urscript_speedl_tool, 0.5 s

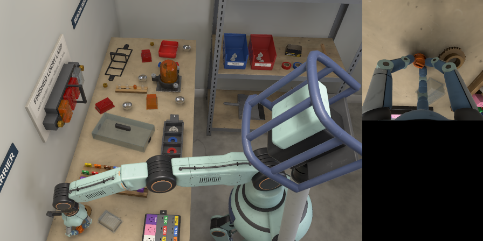R -405 1296 556, 0 100 1, 47 -1 88, 20, tips 0 -28 147, 11 7 147, -10 7 147. Base. Camera 1323, 0 76 65, 100 0 0

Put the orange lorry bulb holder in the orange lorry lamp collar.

speedl(in_tool([-0.002, 0.009, -0.034, 0.00, 0.00, 0.03]), a=5)
rq_move(246)
set_thumb([0.000, 0.000, -0.003])
set_index([-0.002, -0.009, -0.004])
set_middle([0.003, -0.006, -0.004])
set_base([0.000, 0.000, 0.000])
